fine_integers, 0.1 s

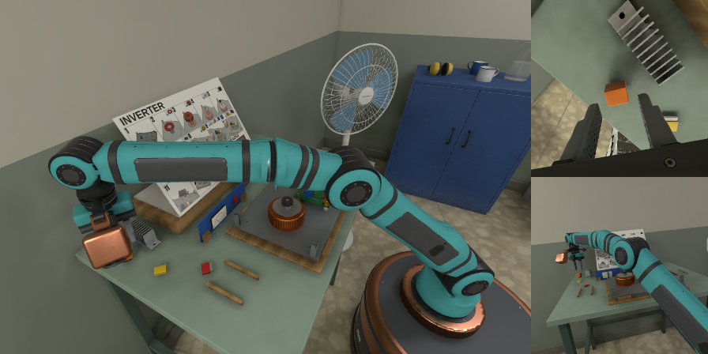R 642 802 891, 0 0 -100, -19 -98 0, 42. Base. Camera 77 818 1385, 62 -53 -58, -66 -75 -1
64174,80184,89131,31274,-2971,-40,4185,0,0,0

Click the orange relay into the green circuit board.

64489,80538,88427,31296,-2851,-23,4185,3,16,0
